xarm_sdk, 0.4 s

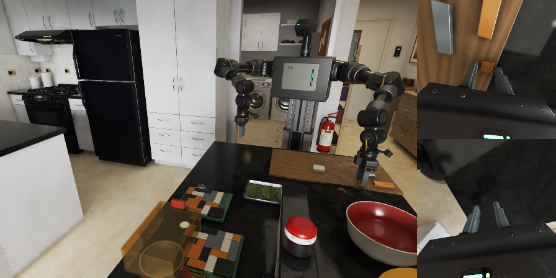R 522 -211 1013, 0 0 -100, 99 15 0, 30. L 613 420 946, 0 0 -100, 95 30 0, 38. Base. Camera 1741 315 1496, -79 -49 -36, -53 85 0
right.set_servo_cartesian([521.8, -210.5, 1012.7, 180.0, 0.2, 98.6])
right.set_gripper_position(230)
left.set_servo_cartesian([612.8, 420.1, 945.6, -180.0, -0.2, 107.7])
left.set_gripper_position(292)
base.move(0.0, 0.0, 0.0)

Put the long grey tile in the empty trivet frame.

right.set_servo_cartesian([521.6, -210.8, 1012.7, 180.0, 0.2, 98.6])
left.set_servo_cartesian([612.8, 421.1, 933.1, -180.0, 0.2, 107.7])
